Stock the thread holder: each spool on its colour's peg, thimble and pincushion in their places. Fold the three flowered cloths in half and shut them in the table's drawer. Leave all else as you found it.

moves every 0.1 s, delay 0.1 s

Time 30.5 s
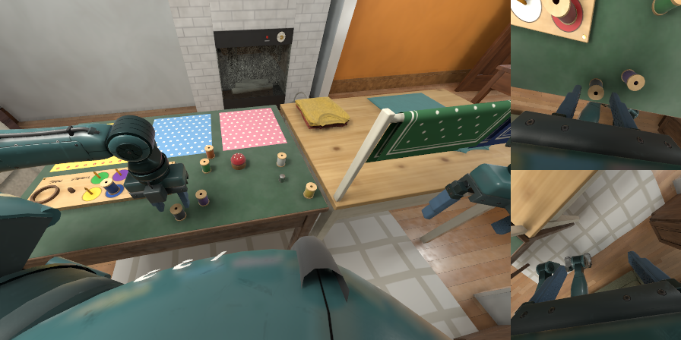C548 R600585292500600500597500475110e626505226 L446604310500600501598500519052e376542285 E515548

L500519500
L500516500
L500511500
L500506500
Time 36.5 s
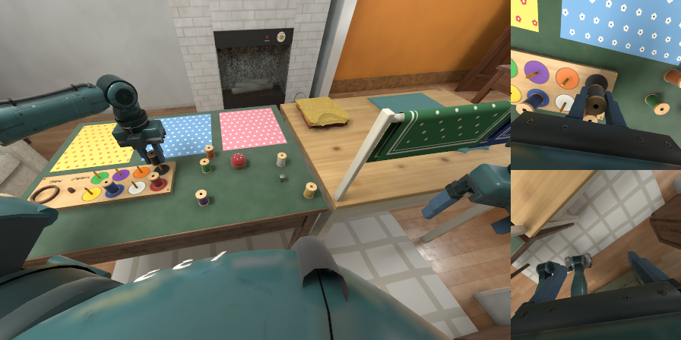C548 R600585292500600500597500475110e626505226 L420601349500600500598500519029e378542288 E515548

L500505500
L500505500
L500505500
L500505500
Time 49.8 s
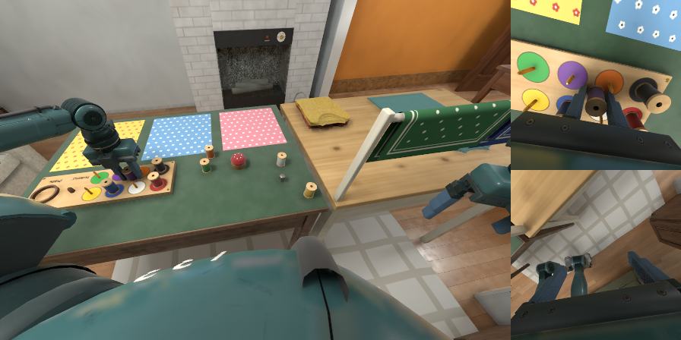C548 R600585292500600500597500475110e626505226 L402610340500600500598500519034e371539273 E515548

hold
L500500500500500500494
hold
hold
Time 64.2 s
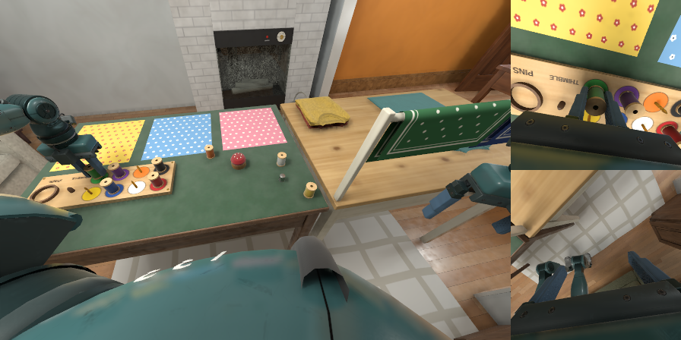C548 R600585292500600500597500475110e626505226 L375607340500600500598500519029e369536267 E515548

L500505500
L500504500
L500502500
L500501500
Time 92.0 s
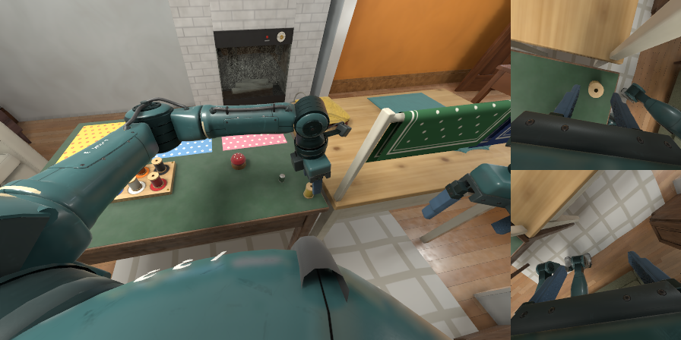C548 R600585292500600500597500475110e626505226 L537601329525597504519500402056e449553325 E515548

hold
hold
L500501500
L501503500500500500497
L502507500500500500497
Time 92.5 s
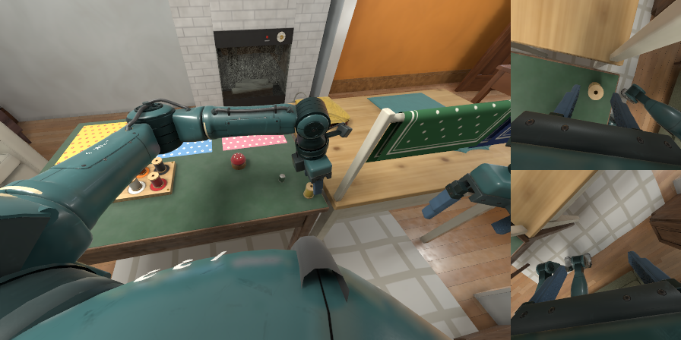C548 R600585292500600500597500475110e626505226 L538601329525597505519500402056e449554325 E515548

L502509500500500500497
L502511500
L502513499
L502514499
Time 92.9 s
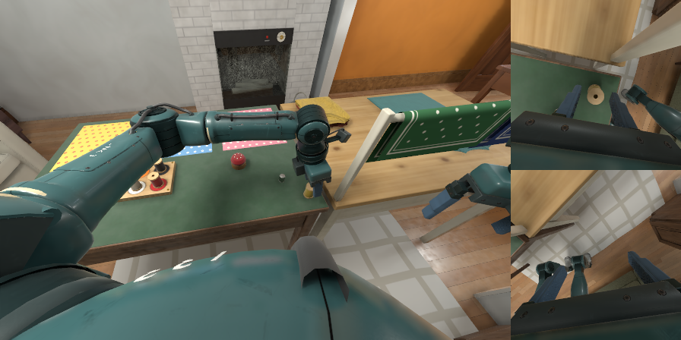C548 R600585292500600500597500475110e626505226 L539606329525597504519500402052e450556324 E515548

L501513500
L500511500
L500510500
L500507500
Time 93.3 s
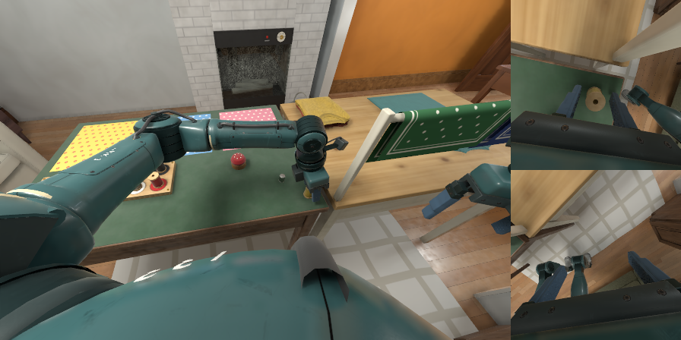C548 R600585292500600500597500475110e626505226 L539611329525597504519500402052e451559323 E515548

L500504500
L500502500
hold
hold
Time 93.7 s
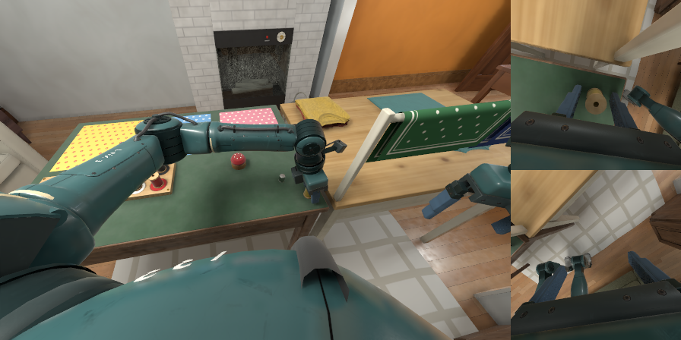C548 R600585292500600500597500475110e626505226 L539613329525597505519500402052e451560323 E515548

L500500500500500500494
hold
hold
L500500500500500500494
hold
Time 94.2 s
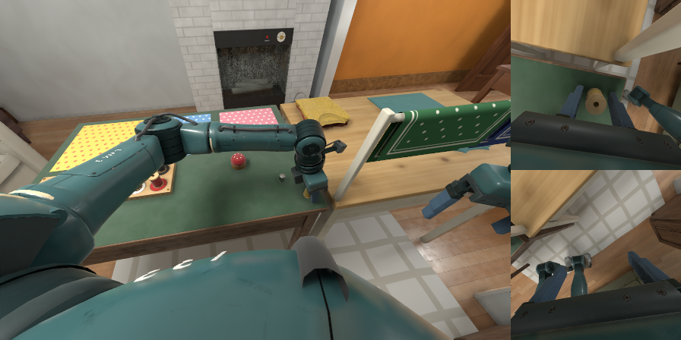C548 R600585292500600500597500475110e626505226 L539613329525597505519500402046e451560323 E515548

L500500500500500500494
hold
L500500500500500500494
hold
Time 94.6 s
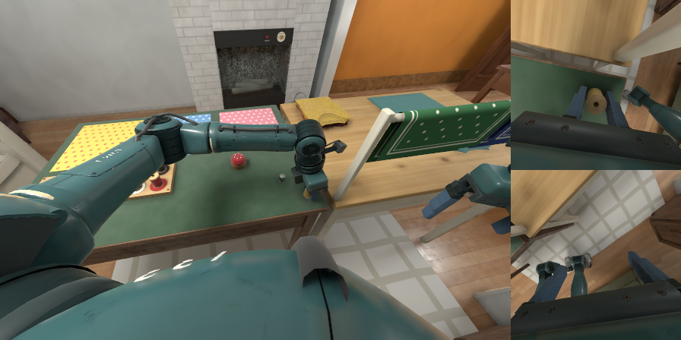C548 R600585292500600500597500475110e626505226 L539613329525597505519500402034e451560323 E515548

L500500500500500500494
hold
hold
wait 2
L499497500
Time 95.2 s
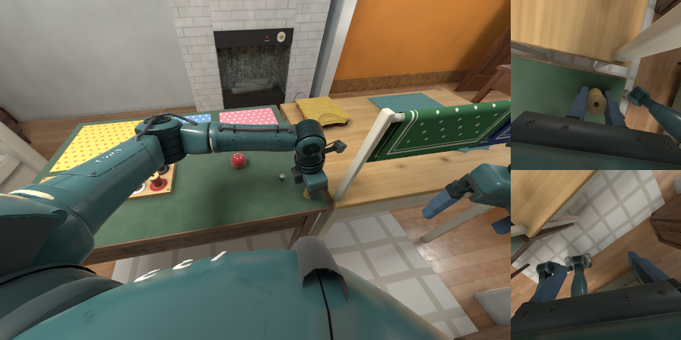C548 R600585292500600500597500475110e626505226 L539613329525597505519500402028e451560323 E515548

L498493500
L495487499
L491482499
L484478499
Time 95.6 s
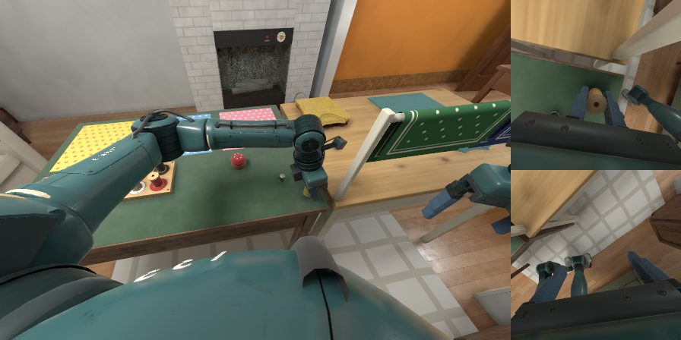C548 R600585292500600500597500475110e626505226 L538609329525597505519500402028e449558323 E515548

L478477498
L470478498500498500500
L464481498500496500500e465489500
L461487499500493500500e462489498
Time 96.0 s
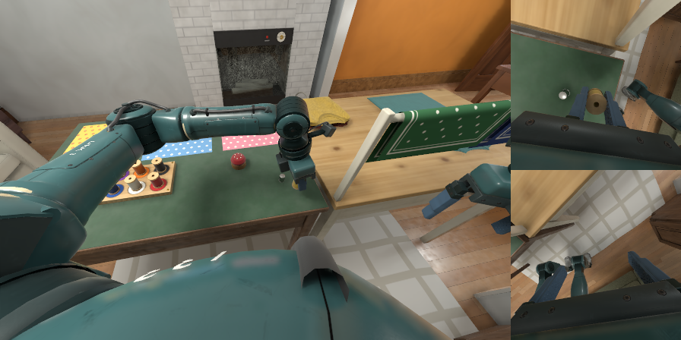C548 R600585292500600500597500475110e626505226 L529600328526596506520500402028e440554324 E515548

L458492500500490500500e460495494
L456497500499488501500e460498491
L455499500499486501500
L455500500499485500500
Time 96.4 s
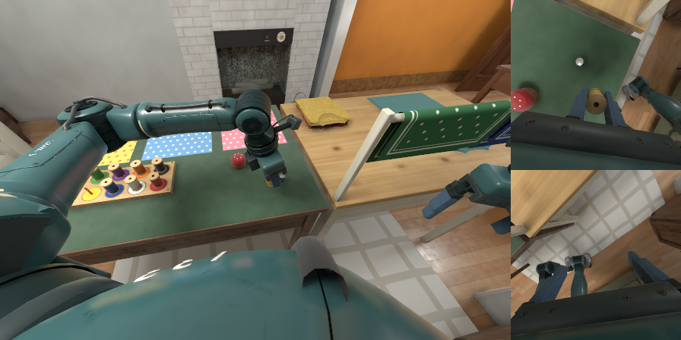C548 R600585292500600500597500475110e626505226 L508596328524596510536500407028e422551322 E515548

L456500500500486500500
L455500501500486501500
L455500501500485501500
L455500500499486500500
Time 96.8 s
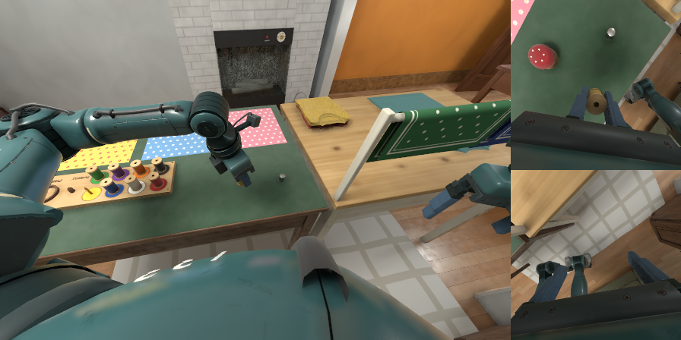C548 R600585292500600500597500475110e626505226 L488595328522596515556500417028e404550313 E515548

L455500500499486500500
L455499500500485500500
L456499500500486500500
L455500501500486500500
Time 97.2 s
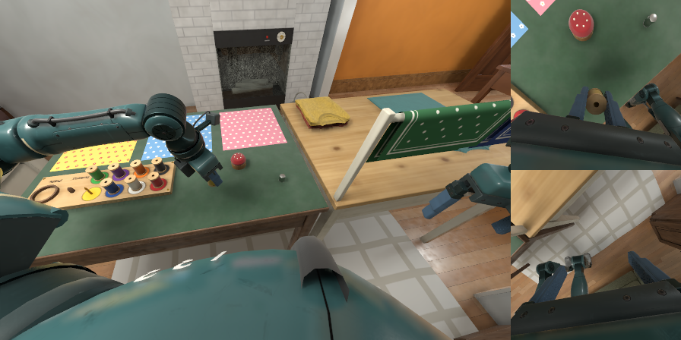C548 R600585292500600500597500475110e626505226 L468595327518596519573500432028e387547300 E515548

L455500501500485500500
L455500500499485501500
L455500500499486501500
L455499500500486500500
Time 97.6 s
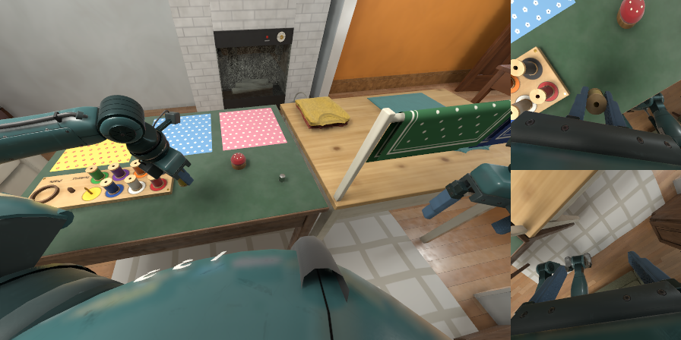C548 R600585292500600500597500475110e626505226 L448595327513597522586500449028e375542283 E515548

L454499500500485500500
L455500500500486501500
L455500500500486501500e492487464
L455500500500485500500e495490466
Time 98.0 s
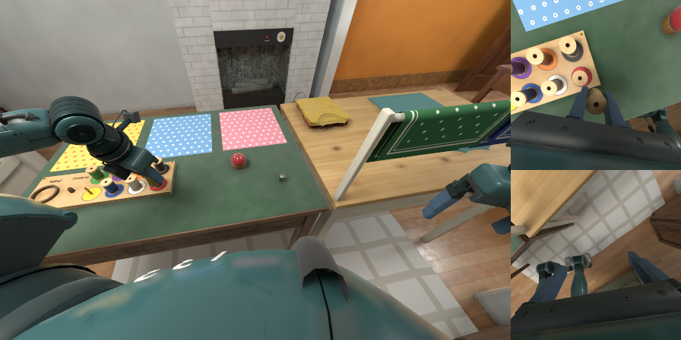C548 R600585292500600500597500475110e626505226 L428595327508597524595500469028e369535265 E515548

L455499500500485500500e496491467
L455500500500486500500e499491472
L455500500500486500500e500492475
L454500500500485501500e500494477
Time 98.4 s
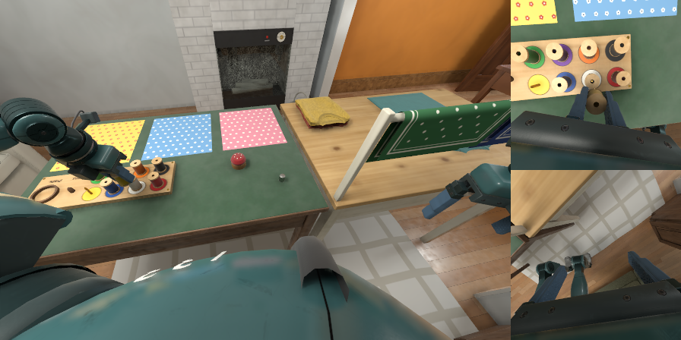C548 R600585292500600500597500475110e626505226 L407595327503597526600500491028e367530250 E515548

L455500500500486501500
L456501500500487500500
L459501500500489500500
L466504500500492501500
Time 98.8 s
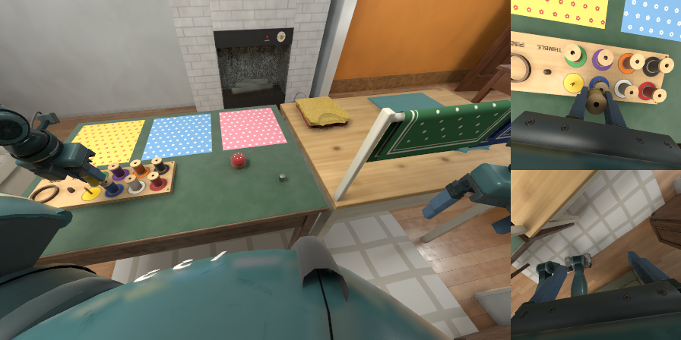C548 R600585292500600500597500475110e626505226 L388595326498597526599499512028e368528242 E515548

L474507501500494501500
L483509501
L491509501
L497508500
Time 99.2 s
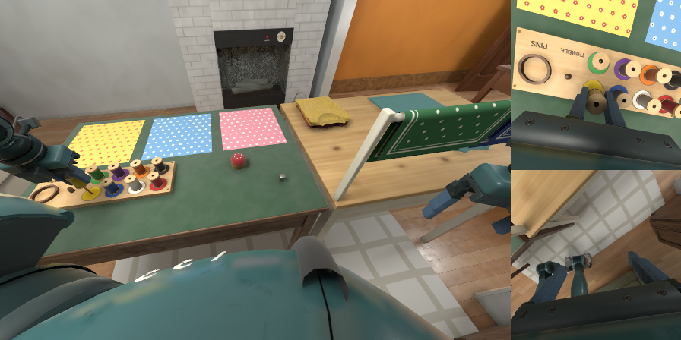C548 R600585292500600500597500475110e626505226 L378598326495597526598500519028e368527241 E515548

L499505500
L500502500
hold
hold
hold
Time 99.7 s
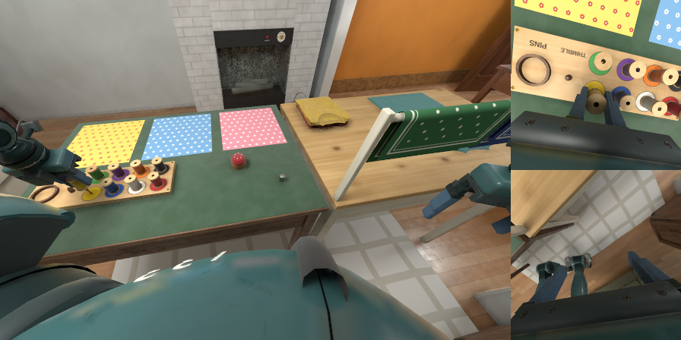C548 R600585292500600500597500475110e626505226 L377600326495597525598500519028e368527241 E515548

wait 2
L500501501
L500502501
L500503501
L500504500
L500504500
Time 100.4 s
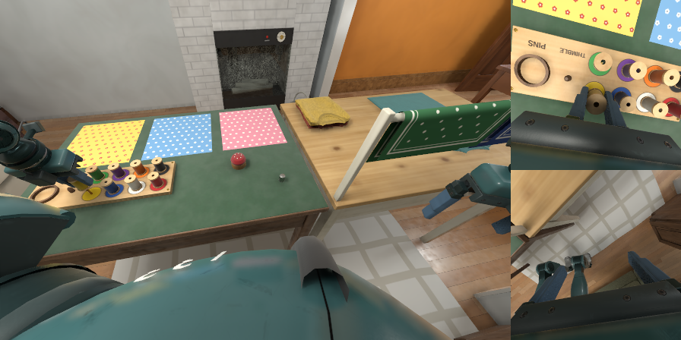C548 R600585292500600500597500475110e626505226 L377601327495597525598500519028e368527242 E515548

L500505500
L500505500
L500505500
L500505500
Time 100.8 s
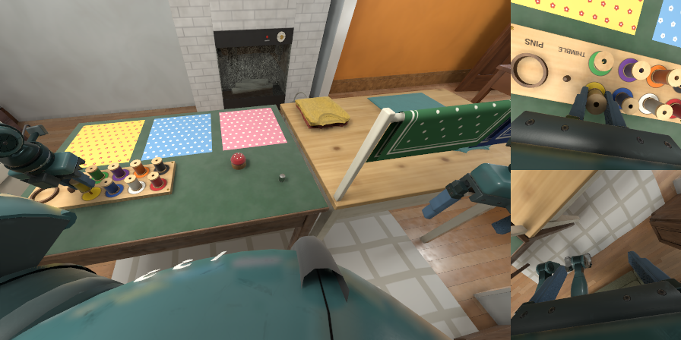C548 R600585292500600500597500475110e626505226 L377603327495597525598500519028e368527242 E515548

L500506500
L500506500
L500505500
L500505500
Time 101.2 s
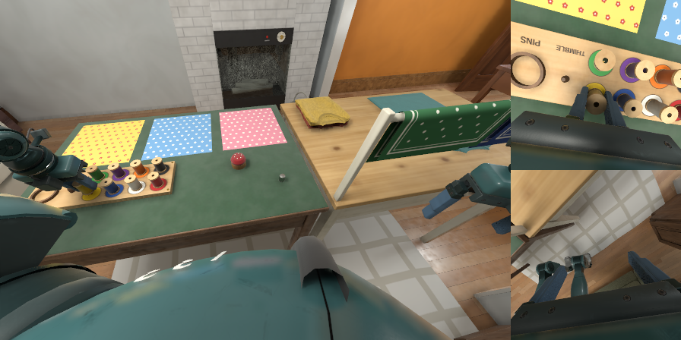C548 R600585292500600500597500475110e626505226 L377606327495597525598500519028e368527243 E515548

L500505500
L500505500
L500505500
L500504500
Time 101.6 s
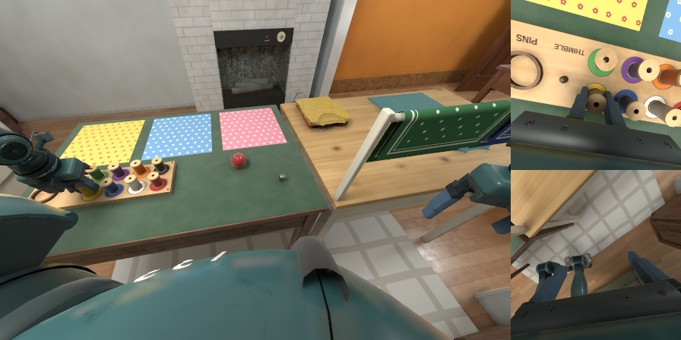C548 R600585292500600500597500475110e626505226 L377608327495597526598500519028e368527244 E515548

L500502500
hold
L500501500
hold
L500501500500500499500
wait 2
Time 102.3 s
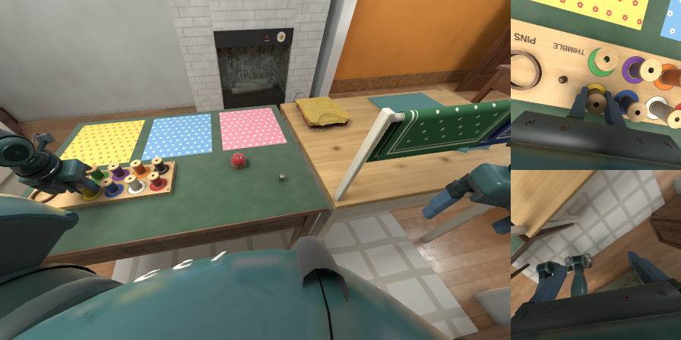C548 R600585292500600500597500475110e626505226 L377608327495597526598500519028e368527244 E515548

L500501500500500500522
hold
hold
hold
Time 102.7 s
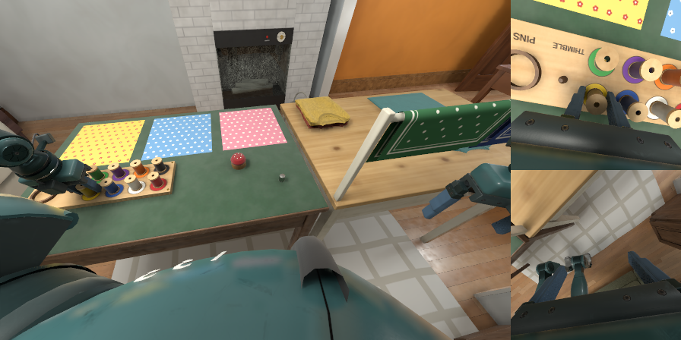C548 R600585292500600500597500475110e626505226 L377609327495597526598500519041e368527244 E515548

hold
hold
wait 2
L500496500e500503499
L500492500e500503496
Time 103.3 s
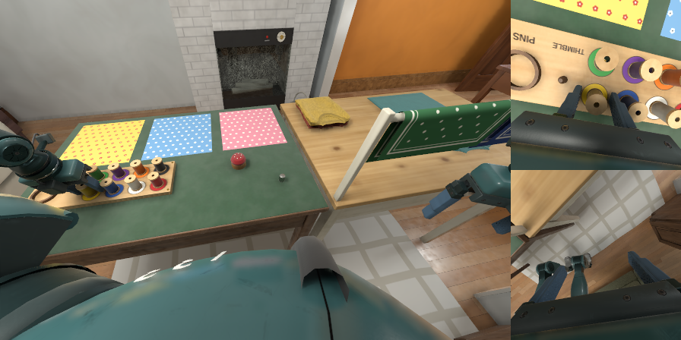C548 R600585292500600500597500475110e626505226 L377609327495597526598500519050e368527244 E515548

L501485500
L503479501
L509476501
L517476501499500500500
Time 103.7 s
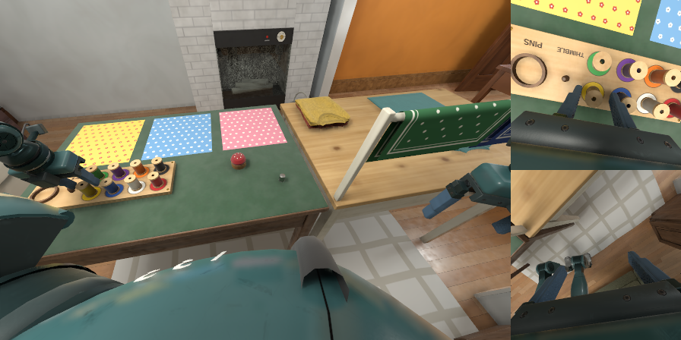C548 R600585292500600500597500475110e626505226 L378601327495597526598500519050e368527242 E515548

L527481503
L537488504498500500500
L543494505
L546498505497500499497
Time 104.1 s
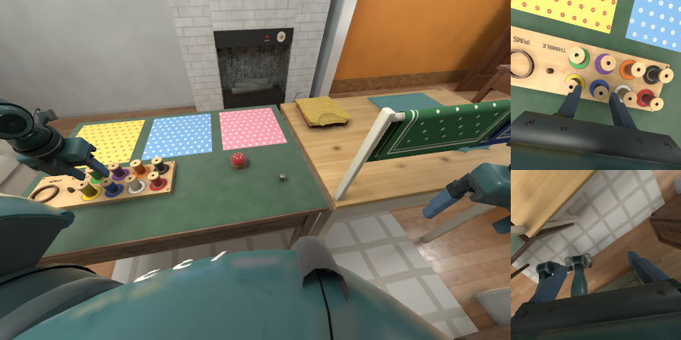C548 R600585292500600500597500475110e626505226 L392593328495597524598500519050e368528245 E515548

L546501504497500499500
L546502504497500499500
L547501505497500500500
L547501505497500500500
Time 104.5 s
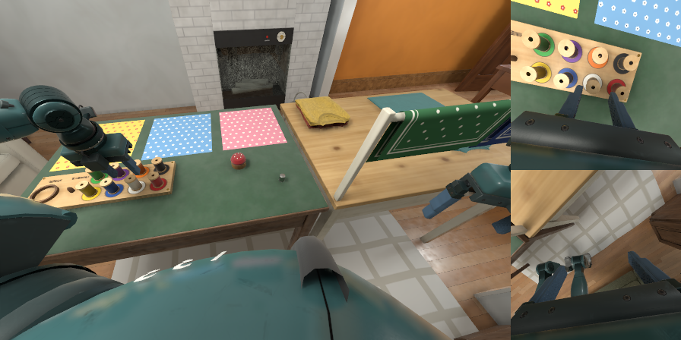C548 R600585292500600500597500475110e626505226 L412594331496598520598500519047e368532259 E515548

L547501505497501499500
L547501505497501499500
L547501505e519514544
L546501504498500499497
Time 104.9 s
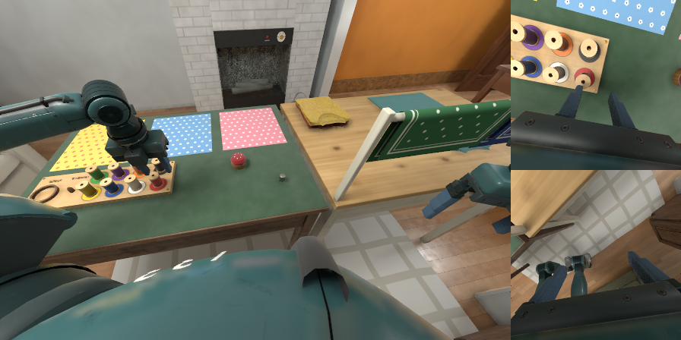C548 R600585292500600500597500475110e626505226 L433594333497599515598500519047e373540278 E515548

L546501505497500499497
L547502505497500500500
L548501505497500500500
L547501504497500499500
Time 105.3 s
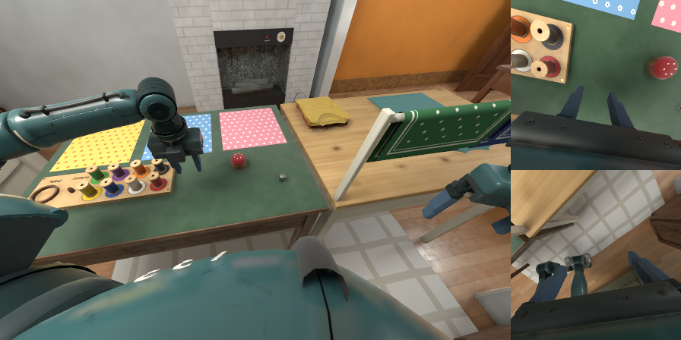C548 R600585292500600500597500475110e626505226 L454595335498599511598500519044e385546297 E515548

L546501504498500499500
L546501505498500499500e540503529
L548501505498500499500
L547501505497500499500
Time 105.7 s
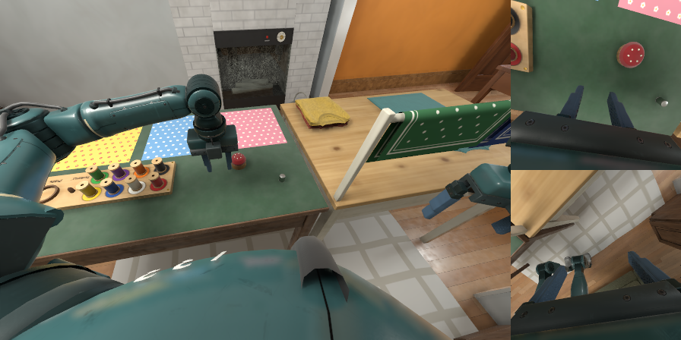C548 R600585292500600500597500475110e626505226 L475595338499600507598500519044e402550312 E515548

L547501504
L547501504498500500497
L546502505498501499500
L545504505498501499500
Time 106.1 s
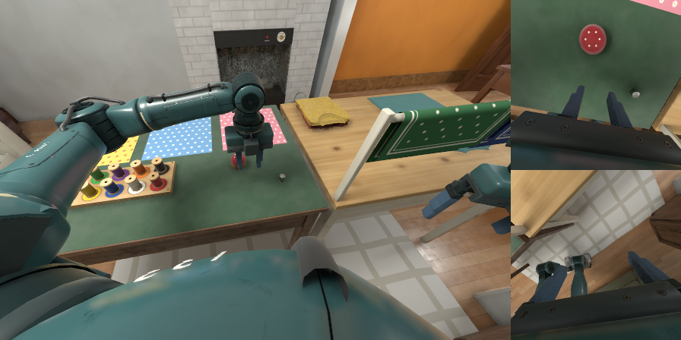C548 R600585292500600500597500475110e626505226 L496596340499600503598500519041e421552321 E515548

L543510505498500499500
L539515504499500499497
L531519503
L522522502e520506499
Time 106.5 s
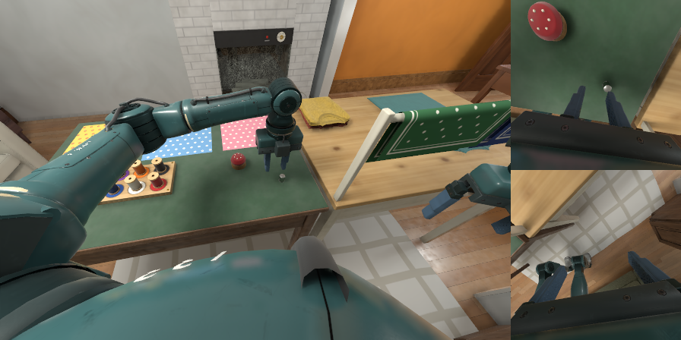C548 R600585292500600500597500475110e626505226 L514601342500600500598500519038e440554324 E515548

L513522502
L506518501
L501516500
L500514500500500500497
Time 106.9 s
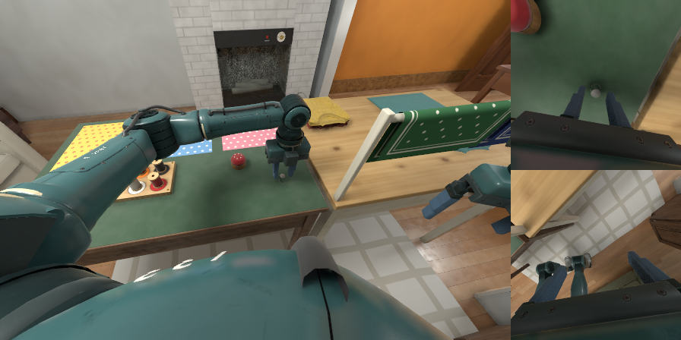C548 R600585292500600500597500475110e626505226 L519610343500600500598500519038e446557324 E515548

L500510500500500500497
L500505500
hold
hold
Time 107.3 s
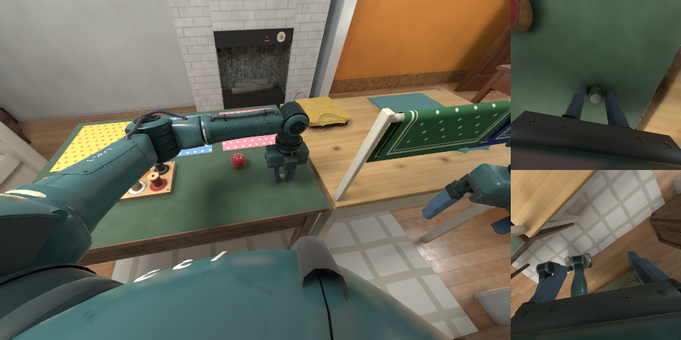C548 R600585292500600500597500475110e626505226 L519613343500600500598500519035e446559323 E515548

L500500500500500500496
hold
L500500500500500500496
hold
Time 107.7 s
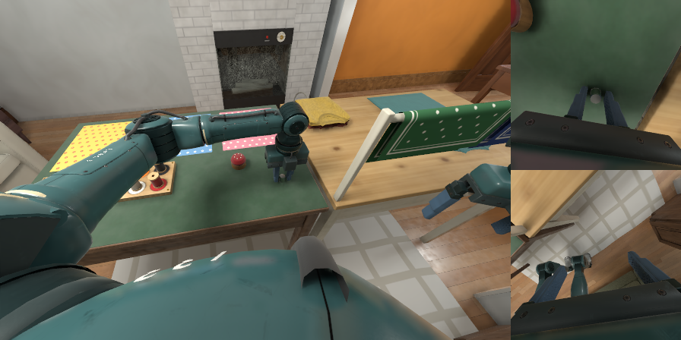C548 R600585292500600500597500475110e626505226 L519614343500600500598500519027e446559323 E515548

L500500500500500500496
hold
L500500500500500500496
hold
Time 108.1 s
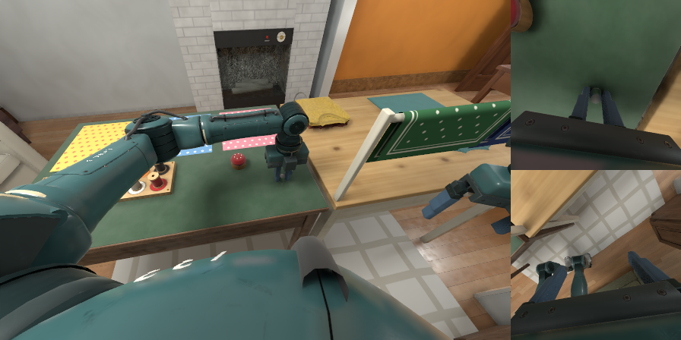C548 R600585292500600500597500475110e626505226 L519614343500600500598500519019e446559323 E515548

L500500500500500500496
hold
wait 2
L500498500500500500496
L500494500
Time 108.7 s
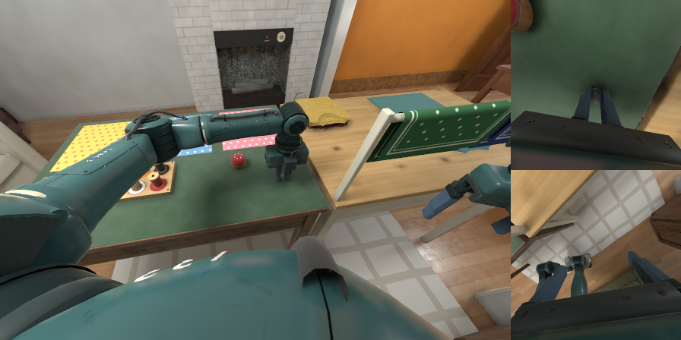C548 R600585292500600500597500475110e626505226 L519614343500600500598500519018e446559323 E515548

L498489500
L494484500
L487480499
L479478498
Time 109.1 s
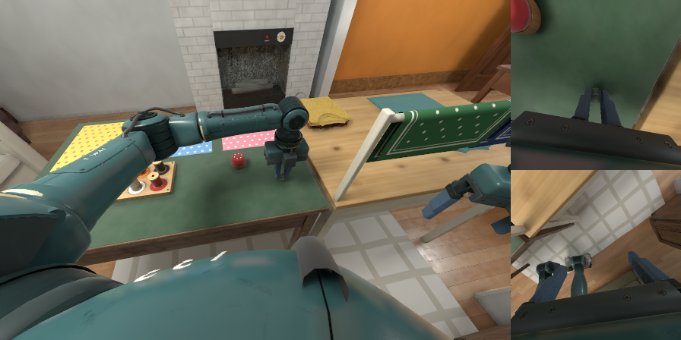C548 R600585292500600500597500475110e626505226 L517609343500600500598500518018e445558324 E515548

L470480497
L463482497
L459487497e462491496
L458492496
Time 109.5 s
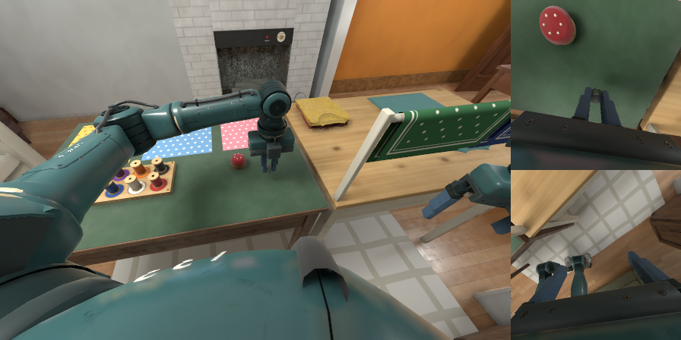C548 R600585292500600500597500475110e626505226 L505600341501600501598499519018e432554323 E515548

L457496496
L455497496
L455497496
L455497496
